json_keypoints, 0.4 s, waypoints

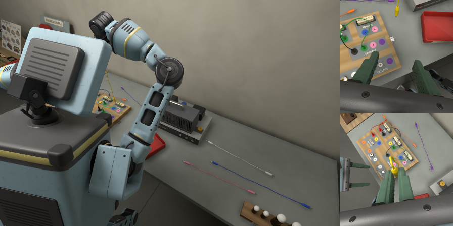R 487 -1 477, 39 41 -83, 71 -71 -1, 9. L 411 137 268, 33 -47 -82, -82 -58 0, 60. Base. Camera -218 -460 864, 70 15 -70, 19 -98 -1
{"right": {"points": [439.7, -49.4, 575.9, 476.4, 9.5, 476.9, 496.9, -10.9, 476.6]}, "left": {"points": [371.3, 193.8, 365.4, 378.7, 114.0, 267.5, 444.0, 160.2, 267.5]}, "base": [0.0, 0.0, 0.000]}

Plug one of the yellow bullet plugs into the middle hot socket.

{"right": {"points": [439.5, -49.7, 576.0, 479.3, 6.1, 477.0, 493.5, -8.0, 476.8]}, "left": {"points": [371.0, 193.6, 365.5, 378.5, 113.8, 267.6, 443.8, 160.0, 267.6]}, "base": [19.1, 64.7, 0.002]}
